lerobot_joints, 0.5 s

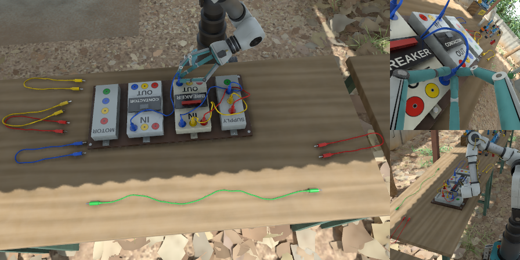R joints 123 -8 -136 125 102 -101 -92, 455 -176 80, 26 -89 -38, -92 -35 19, 8, tips 0 -15 198, 8 4 199, -7 3 197. Torso joints 277. Base. Camera 1069 -156 876, -44 2 -90, 8 100 -2
{"j1.pos": 122.5, "j2.pos": -7.7, "j3.pos": -136.4, "j4.pos": 125.4, "j5.pos": 102.2, "j6.pos": -101.4, "j7.pos": -92.1, "grip.pos": 5, "thumb_x.pos": 0.0, "thumb_y.pos": -15.3, "thumb_z.pos": 198.0, "index_x.pos": 7.8, "index_y.pos": 4.2, "index_z.pos": 198.8, "middle_x.pos": -6.8, "middle_y.pos": 2.6, "middle_z.pos": 197.2, "t1.pos": 277.2, "forward.pos": 0.0, "left.pos": 0.0, "turn_left.pos": 0.0}

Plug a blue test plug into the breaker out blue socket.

{"j1.pos": 134.5, "j2.pos": 27.9, "j3.pos": -128.7, "j4.pos": 135.1, "j5.pos": 100.1, "j6.pos": -79.5, "j7.pos": -108.0, "grip.pos": 7, "thumb_x.pos": 0.0, "thumb_y.pos": -16.6, "thumb_z.pos": 197.9, "index_x.pos": 9.8, "index_y.pos": 4.2, "index_z.pos": 198.8, "middle_x.pos": -8.8, "middle_y.pos": 3.6, "middle_z.pos": 197.2, "t1.pos": 277.8, "forward.pos": 0.2, "left.pos": 0.2, "turn_left.pos": 0.0}
